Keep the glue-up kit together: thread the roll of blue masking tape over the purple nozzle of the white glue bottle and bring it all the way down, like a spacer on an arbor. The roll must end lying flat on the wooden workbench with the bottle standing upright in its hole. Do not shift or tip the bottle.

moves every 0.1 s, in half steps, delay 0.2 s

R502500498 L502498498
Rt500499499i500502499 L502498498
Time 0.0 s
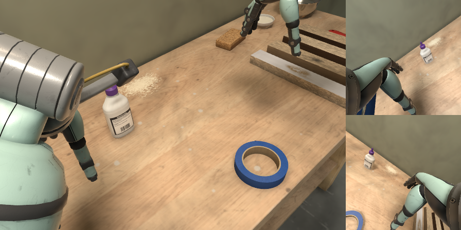C544 R546572372500600501436499577096t515488623i521606624m504606625r487607622e625573371 L459583313500600500564500423096t515512623i521394624m504394625r487393622e451582231

Rt500492497i500509496m500505498r500502499
Rt499485492i500520488m500512493r500509495
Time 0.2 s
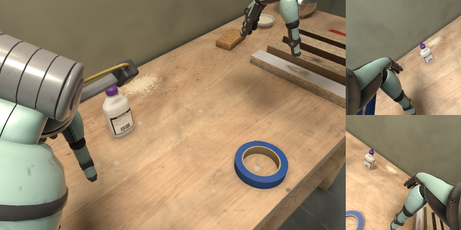C544 R546573372500600501436499577096t515488623i521606624m504606625r487607622e625573371 L459583313500600500564500423096t515512623i521394624m504394625r487393622e451582231

Rt501480487i500522484m500520486r500516490
Rt501484487m500514489r500517488
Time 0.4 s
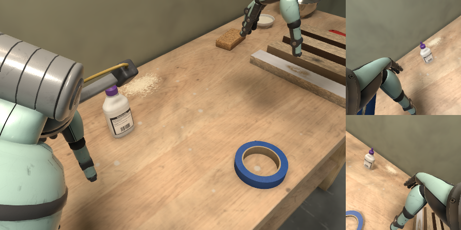C544 R545573372500600501436499577096t515483621i521609623m504609624r487608621e625573371 L459583313500600500564500423096t515512623i521394624m504394625r487393622e451582231

Rt500491492i500507492m500510491
Ri500504496m500506495r500508493
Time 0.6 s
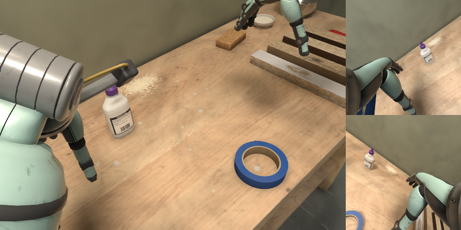C544 R545573372500600501436499577096t516471614i521625613m504622615r487619614e625573371 L459583313500600500564500423096t515512623i521394624m504394625r487393622e451582231

Rt500498498r500505495
Rt500501500i500498501m500501500r500501499
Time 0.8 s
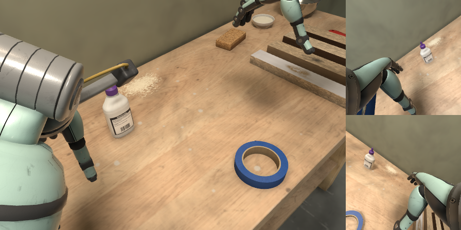C544 R545573372500600501436499577096t515465608i521629608m504627610r487626608e625573371 L459583313500600500564500423096t515512623i521394624m504394625r487393622e451582231

R504502494498498504500t500505505i500494505m500495504r500495504
R505508490493496509500t500505505r500496504e516510497
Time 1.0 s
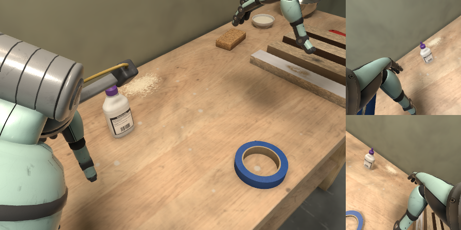C544 R545573372500600501436499577096t515464607i521630607m504630608r487630605e625573371 L459583313500600500564500423096t515512623i521394624m504394625r487393622e451582231

R509520481485492515500t500504503i500495504m500495504r500495504e540514493 L504498498
R510532475479488520500t500503502i500495504m500495504r500495504e555526488
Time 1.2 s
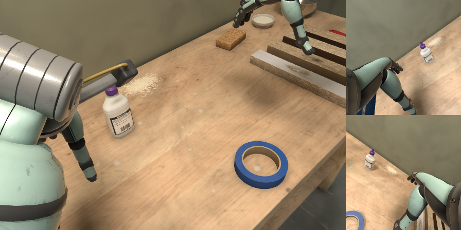C544 R545573371498600500436499576096t515467610i521626611m504627611r487627608e626574371 L458583313500600500564500423096t515512623i521394624m504394625r487393622e451582231

R512544467478486524500t500503502m500496504e565542481
R513554461476486526500e566558473
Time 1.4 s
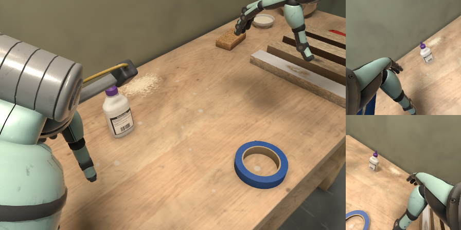C544 R546576369492599494433500574096t515469612i521623613m504624613r487624610e631575370 L459583313500600500564500423096t515512623i521394624m504394625r487393622e451582231

R513562457476486526500t500502501m501500500e564564465
R511566457476486524500t500502501i500497501m500498500e563556461
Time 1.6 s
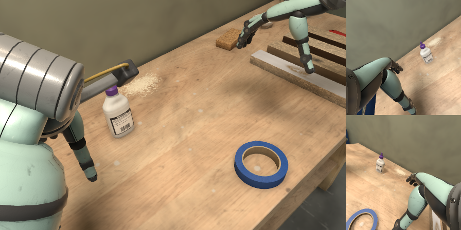C544 R547581365484598485429499570096t515471613i521620615m504621616r487621612e639578368 L459583313500600500564500423096t515512623i521394624m504394625r487393622e451582231

R511568457476486524500t500499499i501500500m500499500e565546457
R511570459476486526500t500499499i500499500e565542453
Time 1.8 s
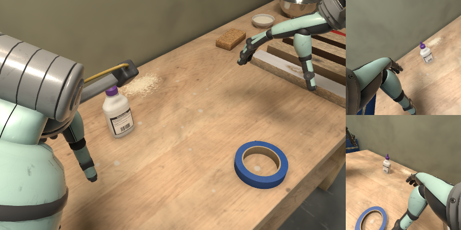C544 R547588360476594475425498566096t515473614i521620615m504621616r487621613e648585364 L459583313500600500564500423096t515512623i521394624m504394625r487393622e451582231

R511572465476486526500t499500500i500501499
R510574471476486524500t500501501
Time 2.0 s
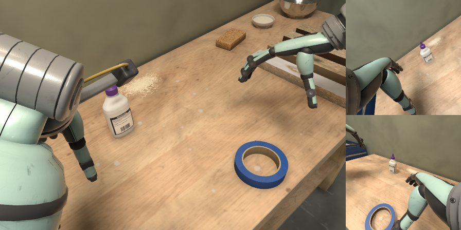C544 R548596355470589466422497562096t515472614i521619616m504620616r487621613e656589359 L459583313500600500564500423096t515512623i521394624m504394625r487393622e451582231

R508570477474486524500
R507560485476486526500i500501500
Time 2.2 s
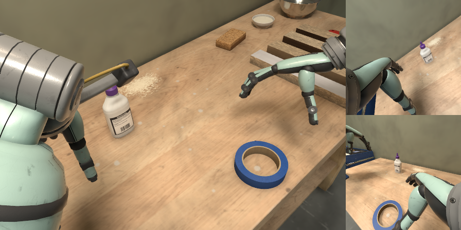C544 R548604351464582456419495558096t515473614i521619615m504620616r487621613e665591353 L459583313500600500564500423096t515512623i521394624m504394625r487393622e451582231

R506546494480490522500
R506532496483492515500
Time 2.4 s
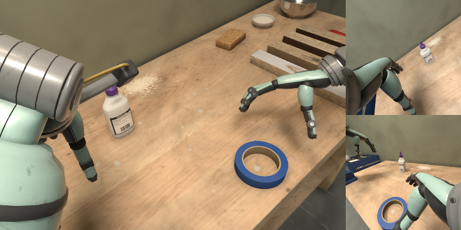C544 R549611349460574447416493554096t515473615i521620615m504620616r487621613e670593349 L459583313500600500564500423096t515512623i521394624m504394625r487393622e451582231

R504518496491496511500
R504506498
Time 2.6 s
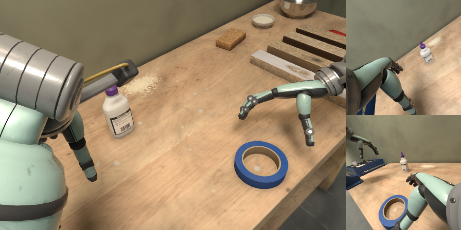C544 R549615349456567440415490551096t515473615i521620615m504620616r487621613e672596345 L459583313500600500564500423096t515512623i521394624m504394625r487393622e451582231

R504500500500500500500
hold
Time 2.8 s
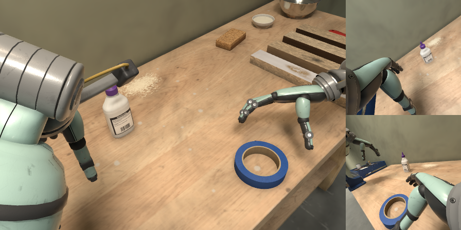C544 R549617348455564438414488550096t515473615i521620615m504620616r487621613e672599343 L459583313500600500564500423096t515512623i521394624m504394625r487393622e451582231

hold
R499504492
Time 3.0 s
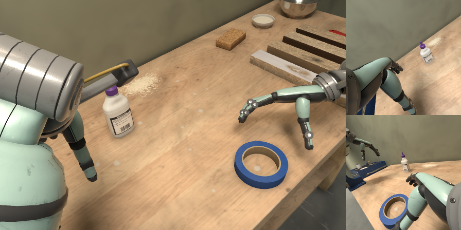C544 R549617348455564438414488550096t515473615i521620615m504620616r487621613e672599343 L459583313500600500564500423096t515512623i521394624m504394625r487393622e451582231

R495512484
R488522477
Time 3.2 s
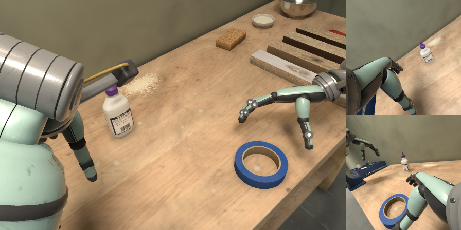C544 R549617348455564438414489550096t515473615i521620615m504620616r487621613e672599343 L459583313500600500564500423096t515512623i521394624m504394625r487393622e451582231

R484530469
R479534465
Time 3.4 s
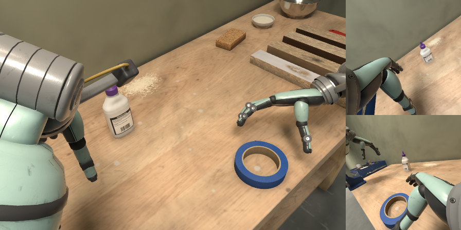C544 R547619347455564438414489550096t515473615i521620615m504620616r487621613e671600343 L459583313500600500564500423096t515512623i521394624m504394625r487393622e451582231

R479532465
R484526471500500500500
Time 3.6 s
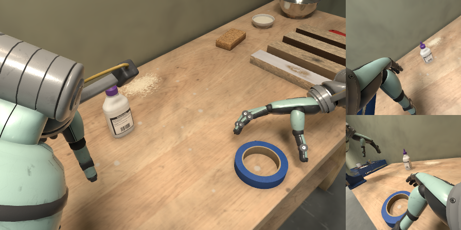C544 R545623343455564438414489550096t515473615i521620615m504620616r487621613e670603342 L459583313500600500564500423096t515512623i521394624m504394625r487393622e451582231

R490518479
R497510488
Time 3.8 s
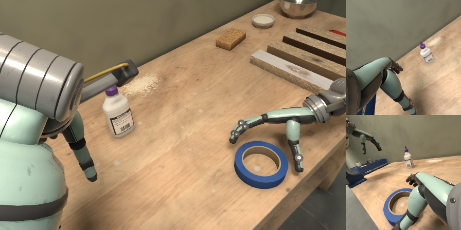C544 R543626340455564437414489550096t515473615i521620615m504620616r487621613e668607341 L459583313500600500564500423096t515512623i521394624m504394625r487393622e451582231

hold
R502498498
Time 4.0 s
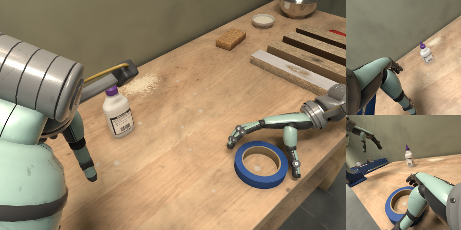C544 R541628338455564437414489550096t515473615i521620615m504620616r487621613e667609341 L459583313500600500564500423096t515512623i521394624m504394625r487393622e451582231

hold
hold
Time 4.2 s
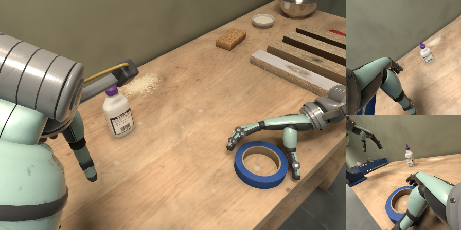C544 R541628338455564437414489550096t515473615i521620615m504620616r487621613e666609340 L459583313500600500564500423096t515512623i521394624m504394625r487393622e451582231

hold
hold
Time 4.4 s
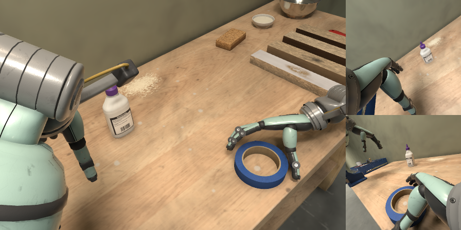C544 R541628338455564437414489550096t515473615i521620615m504620616r487621613e666609340 L459583313500600500564500423096t515512623i521394624m504394625r487393622e451582231

R506498498
hold
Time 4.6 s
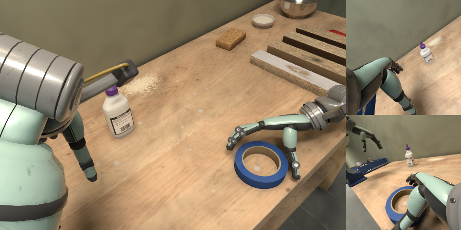C544 R541628338455564437414489550096t515473615i521620615m504620616r487621613e666609340 L459583313500600500564500423096t515512623i521394624m504394625r487393622e451582231

hold
Rm500499502r500499502
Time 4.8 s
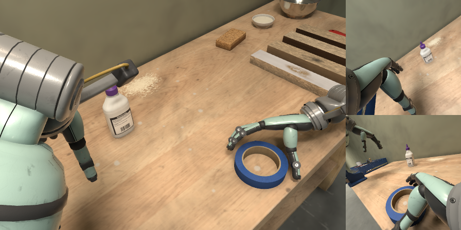C544 R542628338455564437414489550096t515473615i521620615m504620616r487621613e667609340 L459583313500600500564500423096t515512623i521394624m504394625r487393622e451582231

Rt503502503m500494504r499493504
Rt504511507m500490503r499489505
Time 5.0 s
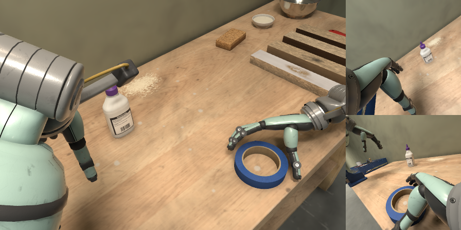C544 R542628338455564437414489550096t515473615i521620615m504620616r487621613e667609340 L459583313500600500564500423096t515512623i521394624m504394625r487393622e451582231

Rt503513507m500489503r499488504
Rt496514505m500490503r500488503
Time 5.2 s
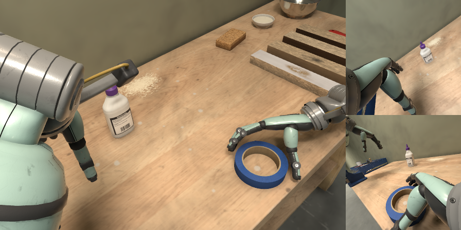C544 R542628338455564437414489550096t517475617i521620615m504616619r487616616e667609340 L459583313500600500564500423096t515512623i521394624m504394625r487393622e451582231

Rt495510502m500492502r501488503
Rt492506500m499490502r501488502
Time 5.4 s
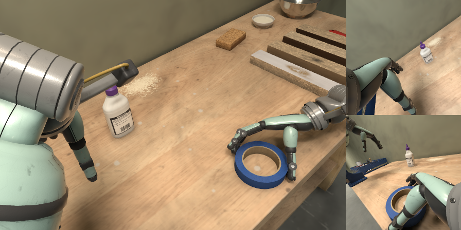C544 R542628338455564437414489550096t518483621i521620615m504610620r486608618e667609340 L459583313500600500564500423096t515512623i521394624m504394625r487393622e451582231

Rr501488502
Rt497506501m499493501r501488502
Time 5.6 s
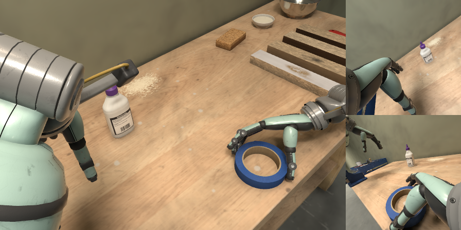C544 R542628338455564438414489550096t515485621i521620615m504609621r487604619e667609340 L459583313500600500564500423096t515512623i521394624m504394625r487393622e451582231

Rt499509503m499496501r501488501
hold
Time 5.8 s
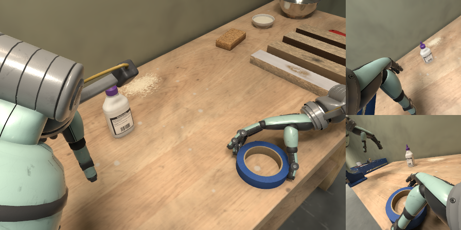C544 R542628338455564438414489550096t513483620i521620615m504606622r487601620e667609340 L459583313500600500564500423096t515512623i521394624m504394625r487393622e451582231

hold
hold
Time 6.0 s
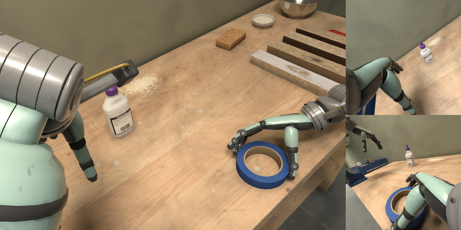C544 R542628338455564438414489550096t514484620i521620615m503606622r487601620e667609340 L459583313500600500564500423096t515512623i521394624m504394625r487393622e451582231

R502486498
R500466500
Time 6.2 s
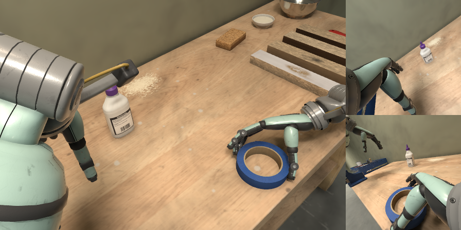C544 R542628338455564438414489550096t514483620i521620615m503606622r487601620e667609340 L459583313500600500564500423096t515512623i521394624m504394625r487393622e451582231

R494440502
R486420505
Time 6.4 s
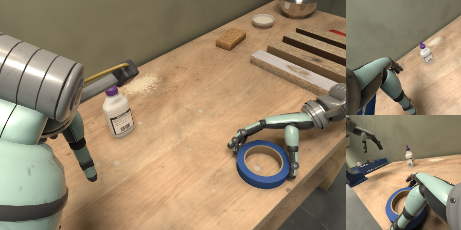C544 R542626338455564437414489550096t514483620i521620615m503606622r486601620e667609341 L459583313500600500564500423096t515512623i521394624m504394625r487393622e451582231

R473410510
R459410515
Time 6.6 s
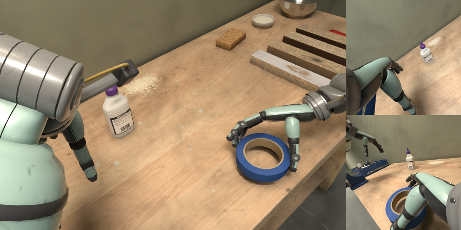C544 R541619338455564437414489550096t514483620i521620615m503606623r486601620e666607343 L459583313500600500564500423096t515512623i521394624m504394625r487393622e451582231

R451420520
R449434520
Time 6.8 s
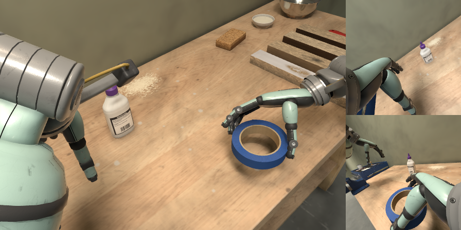C544 R537609340455564438414489550096t514483620i521620615m503606623r486601620e661606347 L459583313500600500564500423096t515512623i521394624m504394625r487393622e451582231

R459452515
R471470510
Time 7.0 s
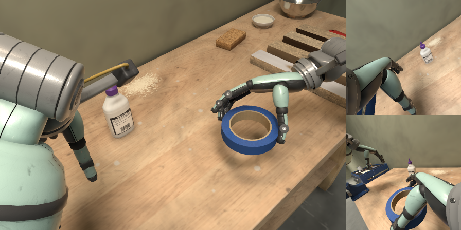C544 R531601342455564437414489550096t514483620i521620615m503606623r486601620e653606351 L459583313500600500564500423096t515512623i521394624m504394625r487393622e451582231

R486484505
hold
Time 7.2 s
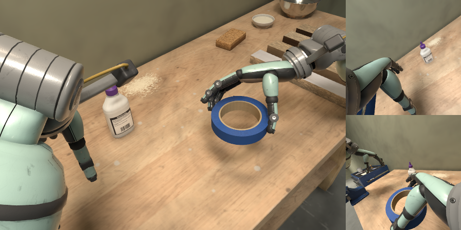C544 R527597344456564437414489550096t514483620i521620615m503606623r486601620e646606355 L459583313500600500564500423096t515512623i521394624m504394625r487393622e451582231

hold
hold
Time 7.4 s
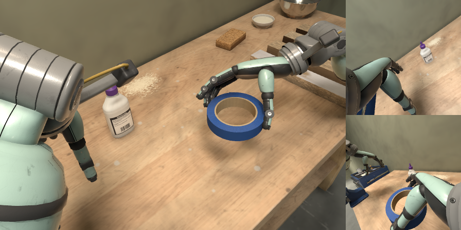C544 R525595345455564437414489550096t514483620i521620615m503606623r486601620e643606356 L459583313500600500564500423096t515512623i521394624m504394625r487393622e451582231

R492490501
R480480506
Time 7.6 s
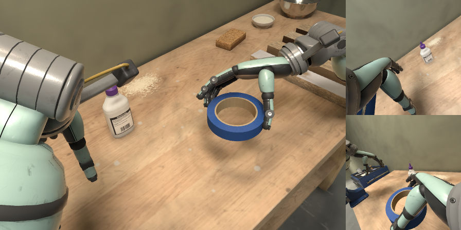C544 R525596345455564437414489550096t514483620i521620615m503606623r486601620e643606356 L459583313500600500564500423096t515512623i521394624m504394625r487393622e451582231

R461468513500500502500
R443460520
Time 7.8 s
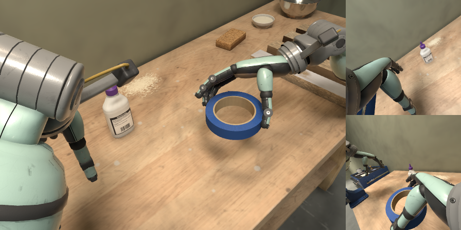C544 R524594345455564437414489550096t514483620i521620615m503606623r486601620e642606356 L459583313500600500564500423096t515512623i521394624m504394625r487393622e451582231

R428456528
R418454530498500502500
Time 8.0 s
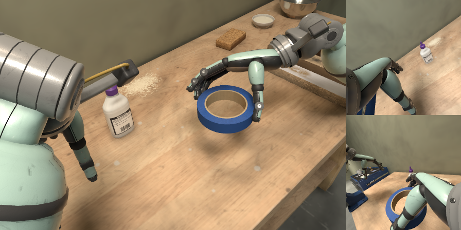C544 R519591347455563437414488550096t514483620i521620615m503606623r486601620e637605358 L459583313500600500564500423096t515512623i521394624m504394625r487393622e451582231

R412460531
R410468533
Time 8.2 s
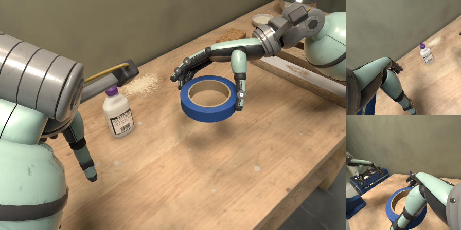C544 R510586351455563437414489550096t514483620i521620615m503606623r486601620e627604360 L459583313500600500564500423096t515512623i521394624m504394625r487393622e451582231

R408476535
R406482535500502502500
